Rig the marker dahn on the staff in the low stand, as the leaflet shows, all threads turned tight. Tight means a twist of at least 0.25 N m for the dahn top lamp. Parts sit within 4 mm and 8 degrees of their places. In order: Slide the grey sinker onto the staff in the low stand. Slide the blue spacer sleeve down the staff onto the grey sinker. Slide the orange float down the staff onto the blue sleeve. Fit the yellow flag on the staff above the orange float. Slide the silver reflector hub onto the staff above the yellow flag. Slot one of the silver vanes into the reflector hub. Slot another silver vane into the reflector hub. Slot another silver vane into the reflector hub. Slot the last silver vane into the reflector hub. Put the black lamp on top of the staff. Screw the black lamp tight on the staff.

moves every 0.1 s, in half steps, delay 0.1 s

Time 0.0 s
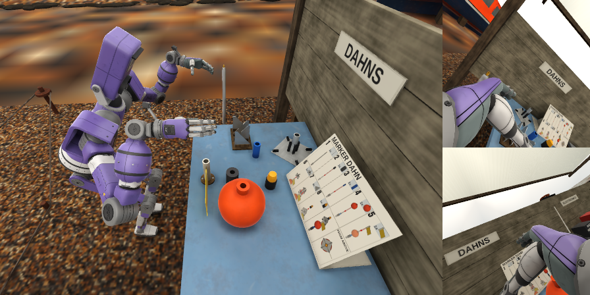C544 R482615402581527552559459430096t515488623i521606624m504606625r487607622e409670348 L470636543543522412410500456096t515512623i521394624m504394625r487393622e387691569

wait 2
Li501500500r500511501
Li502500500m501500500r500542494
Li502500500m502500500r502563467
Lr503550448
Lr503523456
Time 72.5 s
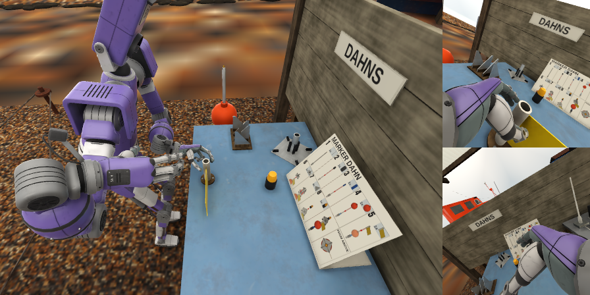C544 R460592342523547585596500473096t515488623i521606624m504606625r487607622e403640324 L479684413564550441432500426056t515489624i524418625m506417625r490460566e414679493

Lt500497500i500503500m500503500
Lt500495500i500505500m500505500
Lt500495500i500505500m500505500
Lt500496500i500505500m500505500
Lt500496500i500505500m500505500
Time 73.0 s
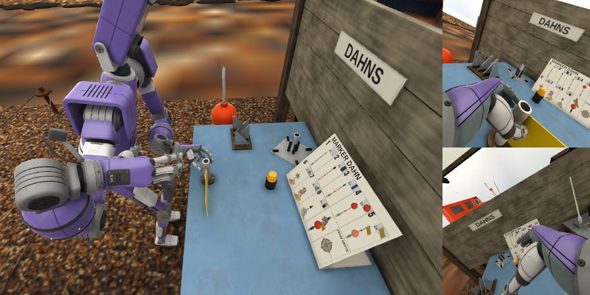C544 R460592342523547585596500473096t515488623i521606624m504606625r487607622e403640324 L479684413563550441432500427047t515484624i524423625m506422625r490460566e414679493

Lt500496500i500505500m500505500
Lt500496500i500505500m500505500
Lt500496500i500505500m500505500
Lt500496500i500505500m500505500
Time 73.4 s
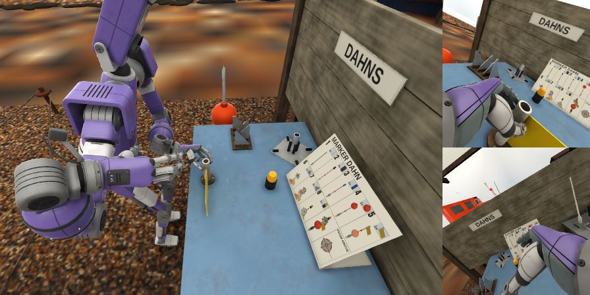C544 R460592342523547585596500473096t515488623i521606624m504606625r487607622e403640324 L479684413563550441432500427034t515479625i524430625m506429625r490460566e414679493

Lt500496500i500505500m500505500
Lt500495500i500505500m500505500
Lt500498500i500501500m500501500
Lt501486496i499507498m500506497r500500498
Lt502471490i498514495m499513494r500500497
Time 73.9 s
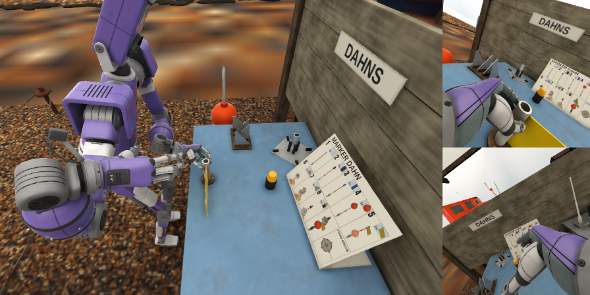C544 R460592342523547585596500473096t515488623i521606624m504606625r487607622e403640324 L479684413563550441432500427027t515476625i524434626m506433625r490460566e414679493

Lt504462484i497520493m499518492r500500497
Lm499518492r500500497
Lt505463485i498520493m499519492r500500497
Lr500500497
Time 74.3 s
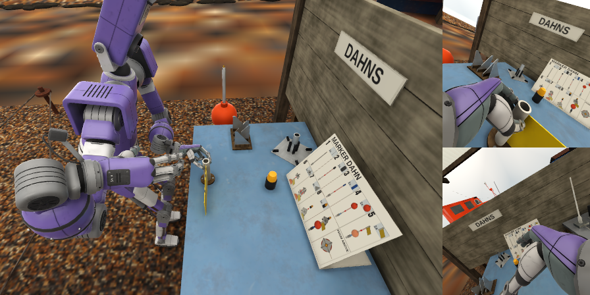C544 R460592342523547585596500473096t515488623i521606624m504606625r487607622e403640324 L479685413563550441432500427025t515474624i523434625m506434625r490460562e414679493

Lr500500497
L500498500
L500484500t504463484r500499497
L500468500
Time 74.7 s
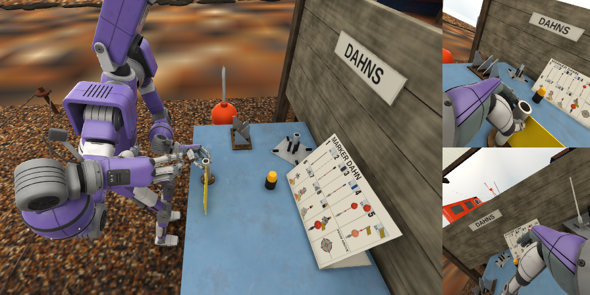C544 R460592342523547585596500473096t515488623i521606624m504606625r487607622e403640324 L479684413563551441432500427024t515474624i524435625m506434625r490460559e414679493

L500452500e512498489
L500440500r500499499e515498484
L500434500e514498479
L500438500e512498476
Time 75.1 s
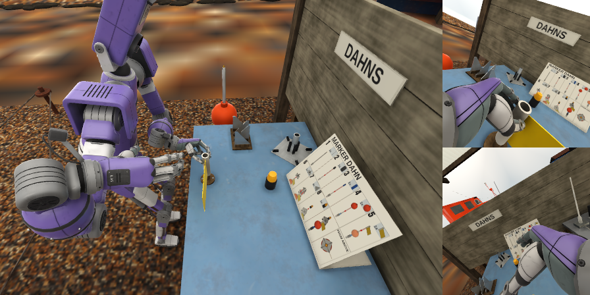C544 R460592342523547585596500473096t515488623i521606624m504606625r487607622e403640324 L479672413563551441432500427024t515474624i524435625m505434625r490458557e417679489

L500436500t505463484r500499499e515496474
L500434500e517494470
L503422500e528490461
L510414503e564478465
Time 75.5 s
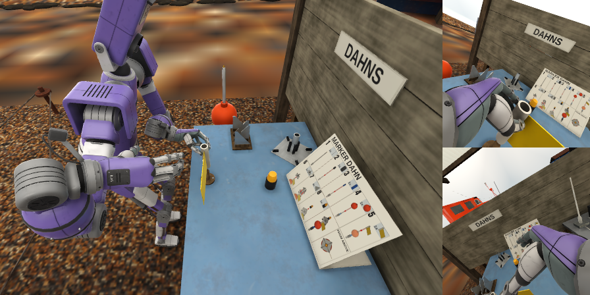C544 R460592342524547585596500473096t515488623i521606624m504606625r487607622e403640324 L479660413563551441432500427024t514474624i524435625m505434625r490457556e419678485

L536420518e585470484
L564438532499498498500e572472503
L585456544e554478519
L590468547e543480528
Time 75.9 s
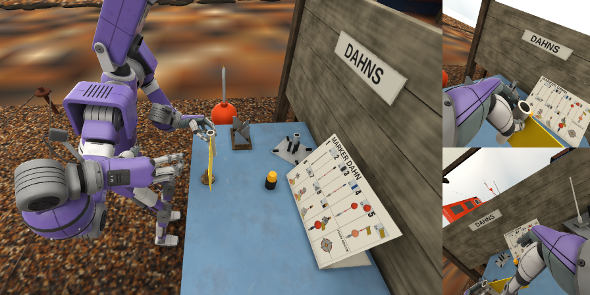C544 R460592342523547585596500473096t515488623i521606624m504606625r487607622e403640324 L490644419564550442433500426024t514474624i524435625m505434625r490457556e436672482

L592474553e547476543
L587474560500498500500t506463484i496521492e545474551
L579474569e534476552
L575474577497498500500e523480555
